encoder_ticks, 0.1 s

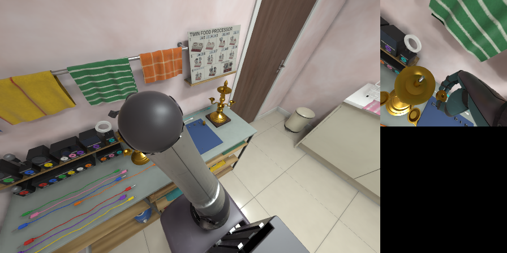R joints -40 23 -37 99 17 26 -4, 590 99 1138, -1 -1 -100, 100 2 -1, 22, tips 16 28 125, 24 65 125, 6 65 125, -10 43 56, -22 42 51. Torso joints 770. Base. Camera 10 114 1655, 58 -35 -74, -52 -86 0
1590,2313,1632,3174,2244,2346,2006,22,16,28,125,24,65,125,6,65,125,-10,43,56,-22,42,51,770,0,0,2048

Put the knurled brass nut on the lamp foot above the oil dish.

1498,2319,1590,3097,2191,2429,2104,8,16,46,119,23,57,123,5,56,122,-10,43,56,-22,42,51,770,0,0,2048
